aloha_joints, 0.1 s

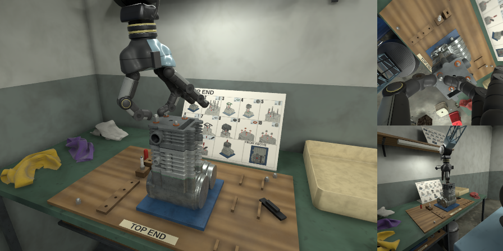R joints 28 10 21 115 -7 52 28, 598 -98 283, 7 -4 -100, 85 -52 8, 13, tips 0 -20 158, 30 122 159, 0 17 160, -30 125 156. Torso joints 455. Base. Camera 204 -407 442, 82 45 -35, 48 -88 -1
[0.494, 0.166, 0.365, 2.008, -0.117, 0.908, 0.487, 0.09, 0.000, -0.020, 0.158, 0.030, 0.122, 0.159, 0.000, 0.017, 0.160, -0.030, 0.125, 0.156, 0.455, 0.000, 0.000, 0.000]

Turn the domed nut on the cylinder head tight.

[0.542, 0.165, 0.401, 2.013, -0.089, 0.898, 0.109, 0.09, 0.000, -0.020, 0.158, 0.030, 0.125, 0.157, 0.000, 0.016, 0.160, -0.030, 0.125, 0.157, 0.455, 0.000, 0.000, 0.000]
